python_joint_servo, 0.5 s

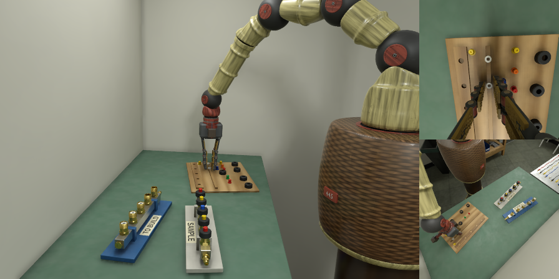R joints 59 53 28 63 0 35 -141, 380 -588 873, 0 0 -100, -99 14 0, 20. Torso joints 410. Base. Camera 771 769 1333, -27 -93 -24, -96 27 3
arm.servo_j([1.035, 0.926, 0.497, 1.101, 0.000, 0.617, -2.461])
arm.gripper.move(0.020)
torso.move(0.410)
base.move(0.000, 0.000, 0.000)

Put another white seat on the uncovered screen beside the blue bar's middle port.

arm.servo_j([1.034, 0.941, 0.469, 1.118, -0.001, 0.615, -2.451])
arm.gripper.move(0.011)
